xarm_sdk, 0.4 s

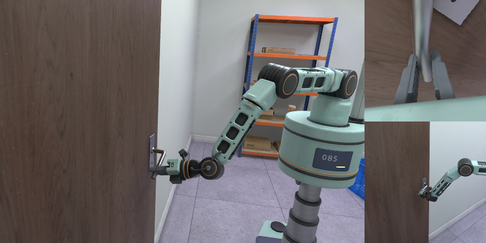R 409 -718 969, -14 -96 -24, -62 27 -74, 16. Camera 1245 -501 1416, -95 -12 -28, -14 99 6
arm.set_servo_cartesian([408.6, -717.6, 968.7, -107.9, -39.3, -176.9])
arm.set_gripper_position(172)

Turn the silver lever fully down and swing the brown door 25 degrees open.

arm.set_servo_cartesian([436.2, -652.4, 985.2, -104.7, -24.3, -184.8])
arm.set_gripper_position(0)
